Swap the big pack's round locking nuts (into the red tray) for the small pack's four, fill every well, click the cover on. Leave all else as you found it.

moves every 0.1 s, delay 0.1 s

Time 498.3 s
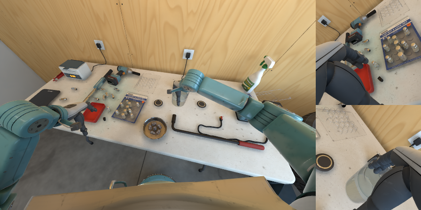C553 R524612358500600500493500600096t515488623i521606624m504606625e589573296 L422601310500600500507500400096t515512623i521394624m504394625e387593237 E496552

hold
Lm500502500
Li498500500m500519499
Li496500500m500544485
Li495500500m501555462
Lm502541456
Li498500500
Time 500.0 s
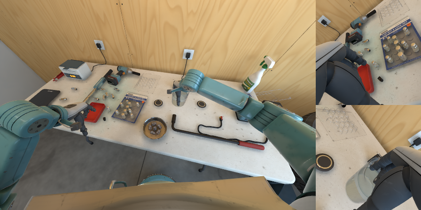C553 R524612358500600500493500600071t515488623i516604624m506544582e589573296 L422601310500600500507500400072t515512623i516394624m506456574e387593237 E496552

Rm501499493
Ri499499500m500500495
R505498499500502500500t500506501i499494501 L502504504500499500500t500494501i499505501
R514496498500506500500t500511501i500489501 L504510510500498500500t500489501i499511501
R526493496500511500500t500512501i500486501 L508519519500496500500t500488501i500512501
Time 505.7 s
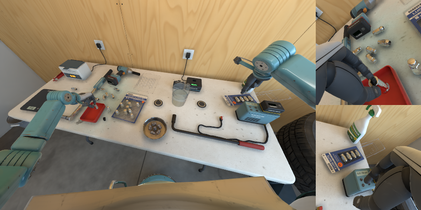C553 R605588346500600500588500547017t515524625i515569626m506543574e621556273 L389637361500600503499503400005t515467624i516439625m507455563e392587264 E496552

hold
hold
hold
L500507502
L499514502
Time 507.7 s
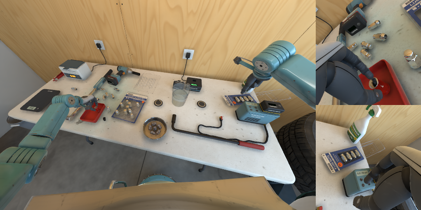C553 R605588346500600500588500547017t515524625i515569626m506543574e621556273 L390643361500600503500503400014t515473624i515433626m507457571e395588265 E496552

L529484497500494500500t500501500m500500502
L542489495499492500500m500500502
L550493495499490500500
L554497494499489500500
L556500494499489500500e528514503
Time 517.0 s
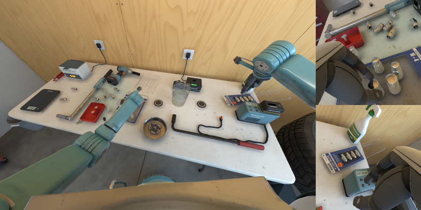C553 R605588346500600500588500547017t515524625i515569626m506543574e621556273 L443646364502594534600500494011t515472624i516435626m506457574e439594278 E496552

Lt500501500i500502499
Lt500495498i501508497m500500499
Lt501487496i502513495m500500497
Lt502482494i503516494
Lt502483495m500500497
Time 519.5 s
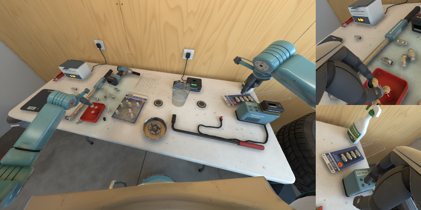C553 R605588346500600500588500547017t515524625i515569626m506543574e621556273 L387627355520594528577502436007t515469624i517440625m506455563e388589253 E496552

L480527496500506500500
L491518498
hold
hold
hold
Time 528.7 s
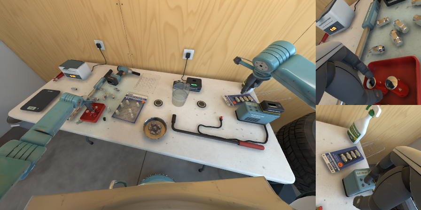C553 R604588346500600500588500548018t515524625i515570626m506543574e621556273 L379646363498600503549503413013t515473624i516433626m507456568e394585268 E496552

R501507509499487499500t500488500i500512500 L507480498500502498500m499500502
R501510512499483499500 L515473496500506496500t500502500i500498499m499500502
R501511513499481499500 L526468494501509493500m500501503
R502511514499481499500 L535465492501512491500t500502500m500500502
R502511514500481498500e503496496 L539464491501514490500i500499500m500500502e485491492
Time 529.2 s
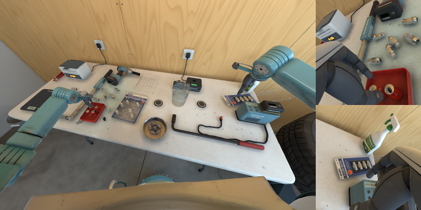C553 R605594353502600498569500572037t515511625i515583626m506543574e622556271 L390631361508600504538501407016t515475624i515431625m506457573e388583263 E496552

R501511514500480498500 L540464491501515489500
R501510514499480499500 L541464491501515489500
R501511514499480499500 L541464491501514489500
R501511514500480499500 L541464492501514489500
R501511514499481499500 L541464492501514489500
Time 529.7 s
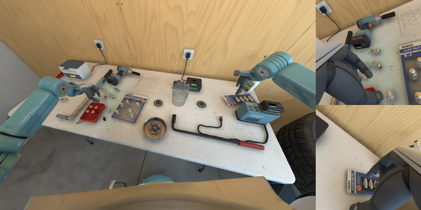C553 R606600360506600498538500593038t515511625i515583626m506543574e622556271 L413611356527596502512499401017t515475624i515430625m506457574e383579262 E496552

R501511514499481499500 L540464492501514489500
R501510514500482499500 L538466493501514490500
R502508510500486499500 L531473494500511492500
R501505507500490499500 L521481496500508494500
L510491498
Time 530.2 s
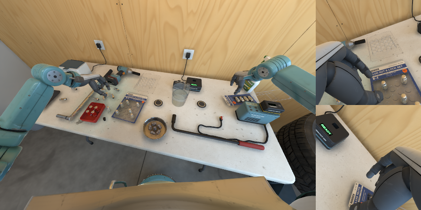C553 R607604366508600498511501599038t515511625i515583626m506543574e621557273 L430596352540591496492500400017t515475624i515430625m506457574e384577265 E496552

R500501501 L503497499
R500500500500500500500
hold
hold
B499494502
B498482507
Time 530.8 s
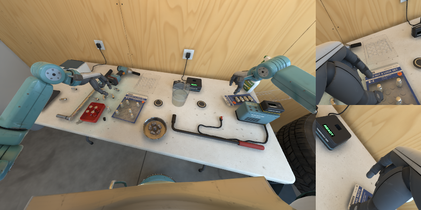C553 R607604367509600498509501600038t515511625i515583626m506543574e620558273 L432595352542591496490500401017t515475624i515430625m506457574e385577266 E496552

B498469511
B497459515
B496450518
B495444521
B495440523
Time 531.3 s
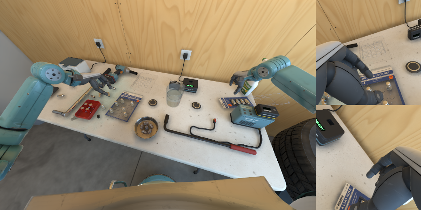C553 R607604367509600498509501600038t515511625i515583626m506543574e618558272 L432595352542591496490500401017t515475624i515430625m506457574e382577267 E496552

R501501500 B496438523
B496439523
B496444521
B496450519
B496458516
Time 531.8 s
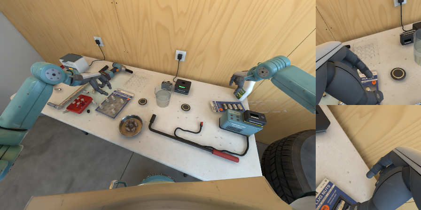C553 R607605367508600498509501600038t515511625i515583626m506543574e620558273 L431595352542591496490500401017t515475624i515430625m506457574e384577266 E496552

B497468512
B499480508
B500492503
hold
hold
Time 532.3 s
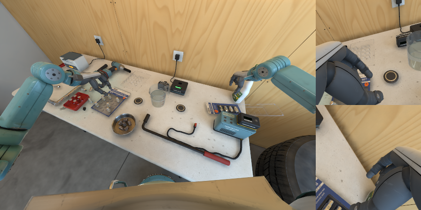C553 R607605367509600498509501600038t515511625i515583626m506543574e620558273 L432595352542591496490500401017t515475624i515430625m506457574e385577266 E496552

hold
hold
hold
hold
hold
R500504500e499506500 L500504500e500504500
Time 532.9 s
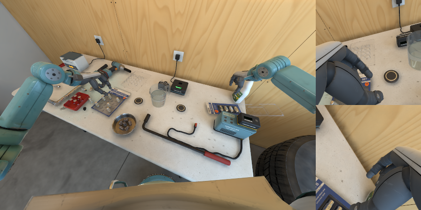C553 R607604367509600498509501600038t515511625i515583626m506543574e620558273 L432595352542591496490500401017t515475624i515430625m506457574e385577266 E496552

R500511500e499515501 L500511500e500511501
R500518500e499523501 L500518501e499519502
R500523501e500527501 L500523501e499523502
R500528501e499529501 L500527500499500500500e499525501
R500525500499500500500e500527501 L500525500e499524501
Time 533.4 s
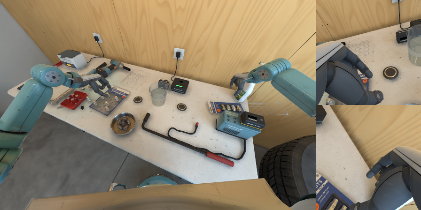C553 R607607364509600498509501600038t515511625i515583626m506543574e620561270 L432597349542591495490499401017t515475624i515430625m506457574e385579263 E496552

R500521500e501524502 L500522500e498523501
R500520500e502522501 L500520500e497522502
R500522500e502523501 L500521500e497522501
R500521500e502523500 L500521500e497522501
R500519500e502522501 L500520500e497521502
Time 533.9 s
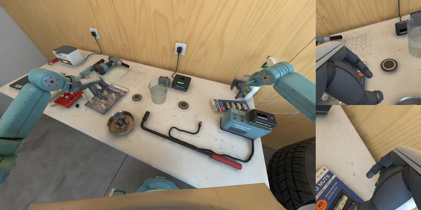C553 R607607360508600497509502600038t515511625i515583626m506543574e621561267 L432597345542591495490499401017t515475624i515430625m506457574e384578260 E496552

R500519500e502521501 L500519500e497521502
R500520500e502521500 L500519500e497521502
R500519500e502521500 L500519500e496521501
R500516500501500500500e503520500 L500516500e495519502
R500511500e503518500 L500511500501500500500e495517503
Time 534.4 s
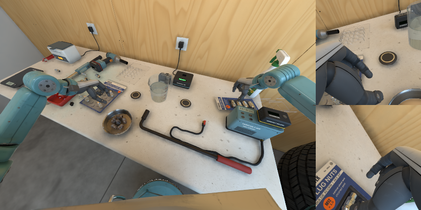C553 R607606354509600498509501600038t515511625i515583626m506543574e623563261 L432596339542591495490499401017t515475624i515430625m506457574e382579255 E496552

Re502511500 L500504499e496510502
R500500499
L500499500
L500501500
R500502501
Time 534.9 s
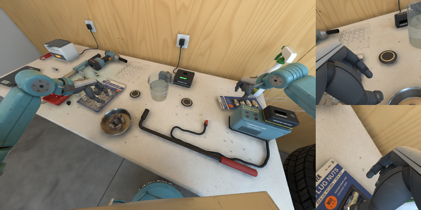C553 R608603352509600498509501600038t515511625i515583626m506543574e624562260 L433593337542591496490500401017t515475624i515430625m506457574e381579255 E496552

R500502501
R504507499
R508515499
R511522499501500500500
R512526499
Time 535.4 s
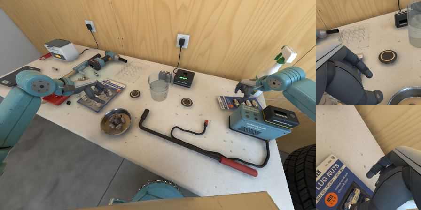C553 R611609352508600499509501600038t515511625i515583626m506543574e624563258 L433594337542591496490500401017t515475624i515430625m506457574e381579254 E496552

R509523499501500500500
R505518500t500504500i500498500
R502513500t500507500i500496500
R501509500i500496500
R500505499t500505500i500495500
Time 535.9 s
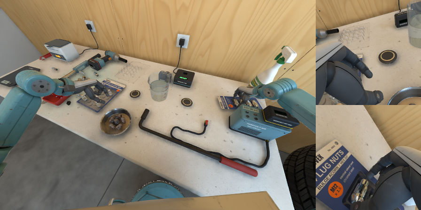C553 R613617352508600500509499600031t515516625i515581626m506543574e623566257 L433594337542591496490500401017t515475624i515430625m506457574e381579255 E496552

R500505499t500498500i500495500
hold
Ri500495500
Ri500495500
Ri500495500
Ri501494500
Ri501494500
Ri501494500
hold
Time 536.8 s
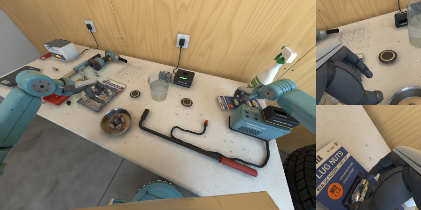C553 R613618352509600501509499600031t515514625i515576626m506543574e623566257 L433594337542591496490500401017t515475624i515430625m506457574e381579255 E496552

Rt500501500i500498500
Rt500505499i500496499m500500499
R500501499t501509499i501492498m500500497
R500497499t501511499i501489498
R500490499m500500497
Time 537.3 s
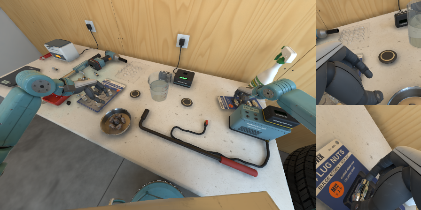C553 R613618352508600499509500600028t515516624i515574625m506544572e623565257 L433594337542591496490500401017t515475624i515430625m506457574e381579254 E496552

R500484500t501511498i501489498m500500497
R500483500m500500497
R500486501m500500497
R500492500
R500497500m500500497
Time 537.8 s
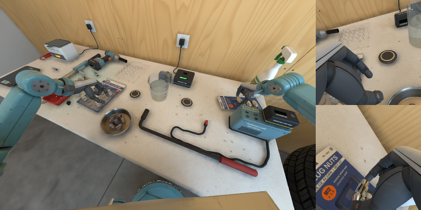C553 R613611352509600500509500600027t515516624i515574625m506544568e624563257 L433594337542591496490500401017t515475624i515430625m506457574e381579254 E496552

hold
Rt500510499m500500497
R499500500t501512499i502487498m500501498 L501500500
R493499499501498501500t501516498i502483497m500501498 L509500500501502499500
R484498497502495501500t501517497i502483496 L519499499501504497500
R471496494503490503500t501518497i502482496 L534499499502507494500
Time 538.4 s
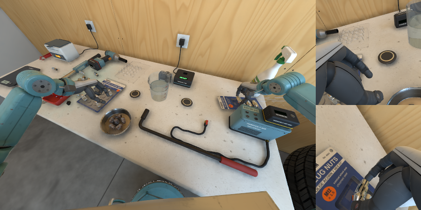C553 R612610352508600500508499600027t515516624i516573625m506544564e624563257 L434594337542591496489501401017t515475624i515430625m506457574e382579255 E496552

R459494492505486504500 L546499499503510492500
R452494490505484505500 L553499499504512491500
R448493489505482505500 L554499499504512491500
R446493490506482506500 L555499499504512491500
R446494490506482506500 L555499499504511491500
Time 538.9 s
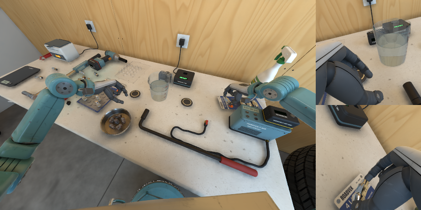C553 R590607348500600509482491598027t515517624i516573625m506545563e625562254 L458593337553584492471509405017t515475624i515430625m506457574e392586261 E496552

R446493490506482506500 L554499499504511491500
R446493490506482506500 L552499499504511491500
R447493490506482506500 L542499499503509492500
R446493490506481506500 L529499499502506495500
R446493490506481506500 L515500500501503497500
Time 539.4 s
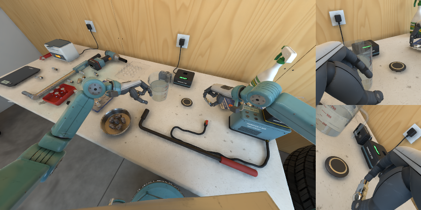C553 R560604343485597518453477585026t515517624i516572625m506545563e622568256 L486592336563576485455520413017t515475624i515430625m506457574e407591268 E496552

R446493490506482506500
R446493490506482505500 L500500500
R447493490506482505500
R447493490505482506500
R447494491505482506500
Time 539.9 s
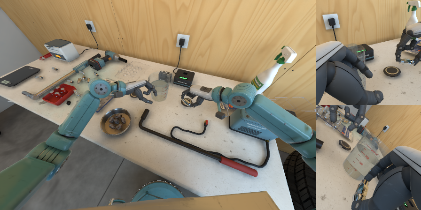C553 R528599337468592521429461559026t515517624i516572625m506545563e611579266 L490592336565574484453522414017t515475624i515430625m506457574e409592269 E496552

R450494491506483505500
R453494492506484505500
R464495494504488504500
R476497496502492503500
R488498497501496502500
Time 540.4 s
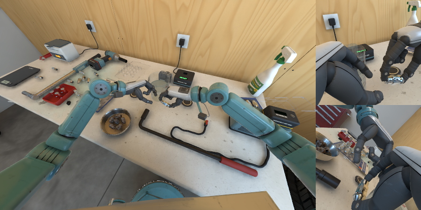C553 R503596333455587518420451534026t515517624i516572625m506545563e599585275 L490592336565574484453522414017t515475624i515430625m506457574e410592269 E496552

Rt502517497i501483496
hold
R500500500500500500500
hold
L502502499499500497500
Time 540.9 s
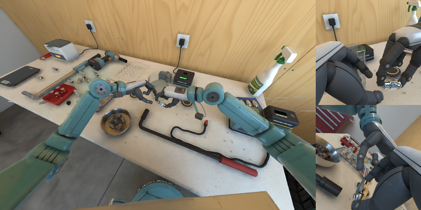C553 R501596332453587518419450532026t515517624i515572625m506545563e598585275 L490592336565574484453522414017t515475624i515430625m506457574e409592269 E496552

L504504498498499494500
L508507496498499494500
L511508495498499495500t500498500
L511508496499500497500t500496500i500503500
L508506497500500498500t500496500
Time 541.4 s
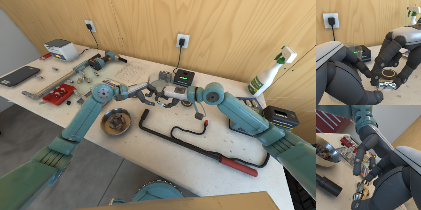C553 R501596332453587518419450532026t515517624i515572625m506545563e598585275 L494595334571568483456524413016t515474624i515430625m506457574e412595266 E496552

Lt500496500i500504500
Lt500496500i500503500
Li500504500
Lt500497500
Lt500497500i500504500
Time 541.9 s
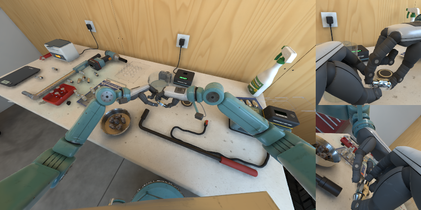C553 R501596332453587518419450532026t515517624i515572625m506545563e598585275 L496596334572567483457524413008t515469624i516435625m506457574e413596265 E496552

Lt500497500i500504500
Lt500497500i500499500
Lt500496500
R501500500t501514498i502486497 Lt500498499i500505499
R502500500t500505499i501495499 L501499500t500492497i501512497m500500498
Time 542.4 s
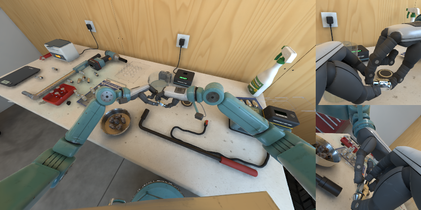C553 R501596332453587518419450532026t515517624i515572625m506545563e598585275 L496596334572567483457524413004t516465624i516436625m506457574e413596265 E496552

R503499499t500499500i500501500 L501498500t501486495i502518495m500500497
Ri500501500 L500498500t501484494i503517494m500500497
Rt500498500i500501500 Lm500500497
Rt500497500i500501500 Lt501487496i502513496m500500497
R501500500t500494500i500505500m500500501 Lt500492498i501508498m500500497
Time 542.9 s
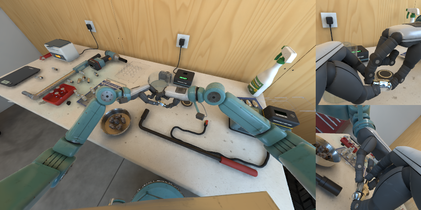C553 R502596332453587518419450532030t515516624i515576625m506545563e599585275 L496595334572567483457524413002t516464624i516439625m506457570e413596266 E496552

R503496499i500507500m500499505 L498503501t500494498i501507498m500500497
R505491498t500498500m500500506 L495506502m500500497
R509483498i500502500m500500506 L487505505502501503500m500500497
R515476498499502499500t500499500i500501500m500500506 L477501510504502507500t501493498i501507498m500500497
R526474501498507498500 L466497515506503511500
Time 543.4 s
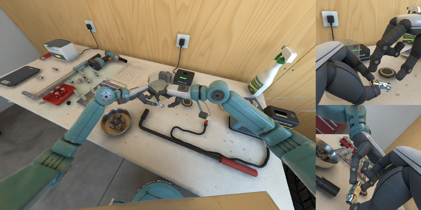C553 R505591331453587518419450532037t515511624i515583625m506544570e603581275 L492597335570570484455525414003t515466624i516439625m506456566e410594266 E496552

R537476505497511496500m500500503 L457495519508504514500
R546483507495515495500 L453495521510505516500m500499499
R551491509494517495500m500500501 L452495521510505517500
R553497509494517494500 L452496520510505517500
R554500509495517494500 L452497521510505516500
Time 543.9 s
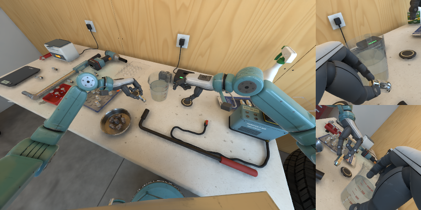C553 R526582334464591521426458552038t515510624i515583625m506544574e614572269 L470596345550586491443524421003t515466624i516439625m507456564e401585271 E496552

R553503510495518494500 L452498521510505516500t501492498
R553505510494518494500 L453499520510505517500
R553507510494517494500 L453499520510504517500t501490497i501509497
R554508510495517494500 L453500520510504516500t501492498i501508498m500499499
R553509510495518494500 L453500520510505516500t502490497i502509497
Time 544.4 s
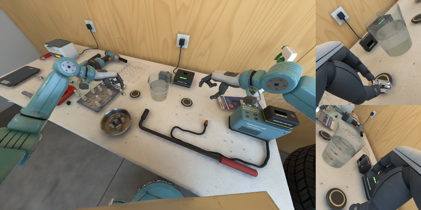C553 R558584340482596520445474579038t515510624i515583625m506544574e627557256 L440595358518598507429518432003t515465624i515439625m507455563e393573275 E496552

R553510510495518494500 L453501520510505517500t502489497i502511497
R553512511495517494500 L453503521511505517500t502487496i502513496
R552513510494517494500 L454504520510505516500t501486495i502514495
R551515510494517494500 L459505517509504514500t501484494i502516494
R551517510495517493500 L468506513507503512500
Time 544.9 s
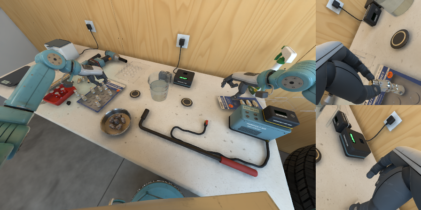C553 R584590345497599514469485594038t515510624i515583625m506544574e629551252 L416596368493597523420508441003t516465624i516439625m507455562e391568277 E496552

R551519510495517493500 L481505508504501507500
R550521510495516494500 L494501503502500503500t501490497i502511497
R547526509496515495500 Lt500494498i501507498
R542530508496514495500
R530528506497510496500 L500500500
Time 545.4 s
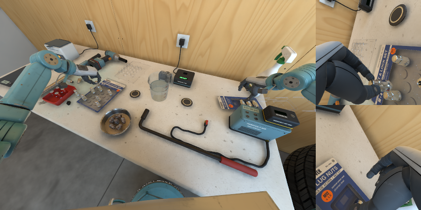C553 R614602350510599503500497600038t515510624i515583625m506544574e627556255 L407598372483594530417503444003t516465624i515439626m507455562e390566277 E496552

R517522504499506497500 Li501507498
R507513502
hold
hold
R500500500
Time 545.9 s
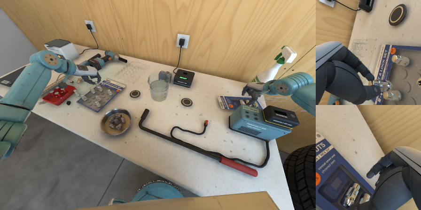C553 R621610351514599500508499600038t515510624i515583625m506544574e626559256 L407598372483594530417503444004t516465624i515439625m507455562e390566277 E496552

L500501500
R501504500500501500500 L500505500500500499500t500494498i501506498m500501501
R501509500 L500511499501500499500t500495499
R501514500 L500518499501500499500m500501502
R501516499500501500500t500503500i501498500 L500524499501500499500i501505499
R501513499t500505500i501495500 L500524500501500499500
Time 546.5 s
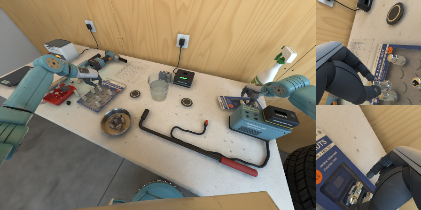C553 R622614351514599500509499600038t515510624i515583625m506544574e626560256 L407603372484594530417504444004t516466624i516439625m507456564e391568276 E496552

R501509500t500505500i500495500 L500519500m500500501
Rt500504500i500495500 L500513500
Rt500504500i500495500 L500507500t500496499m500500501
Rt500504500i500495500 L500503500
Rt500505500i500495500 L500501500
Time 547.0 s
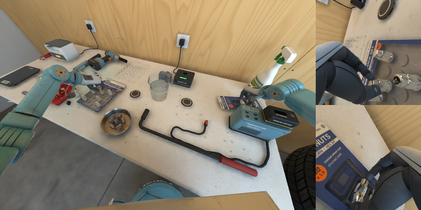C553 R622617351514599499510500600031t515514624i515576626m506544574e625562256 L407612372485594531418505444003t516465624i516438626m507456565e392572275 E496552

Rt500500501i499500500
Rt500504500i500496499
Rt501509499i501491498m500500497
Rt501513498i502488498
Rm500500497
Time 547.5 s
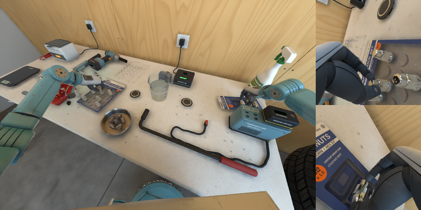C553 R622617351514599499510500600029t515514625i515573625m506544573e625562256 L407612372485594531418505444003t515465624i516438626m507456565e392572275 E496552

R500502500t500513498i501488498m500500497
Rm500500497
Rm500500497
hold
Rt501512499m500500497 L500501501
hold
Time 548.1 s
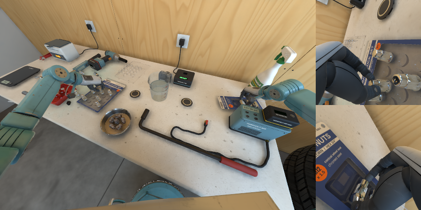C553 R622617351514599499510499600028t515516624i515573625m506544567e625562256 L407612372485594531418505444003t515465624i516438626m507456565e392572275 E496552

hold
Rt501513498m500500497
Lt501494498i501507498
R500500500 Lt500497499i500504499
R500497500 L500502500t500499500i500501500
R497490500500499501500 Lt500501500i500499500
